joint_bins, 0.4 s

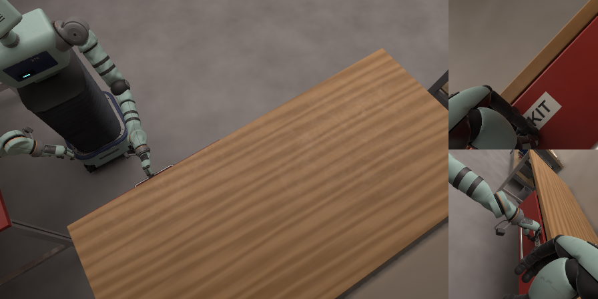R joints 79 46 -43 101 100 -86 29, 562 -42 255, 0 0 -100, 49 87 0, 26, tips 13 20 104, 17 59 105, 3 58 105. L joints 47 15 -5 64 -37 -10 59, 769 208 104, 77 -6 -64, -64 4 -77, 0, tips 12 -32 103, 18 -40 105, 4 -37 103. Torso joints 130. Base. Camera 1327 297 1424, -35 18 -92, 52 86 -3

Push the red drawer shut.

128 128 128 128 128 128 128 82 128 128 128 128 128 128 128 128 128 132 121 140 119 115 139 124 0 128 128 128 128 128 128 128 128 128 128 128 128 128
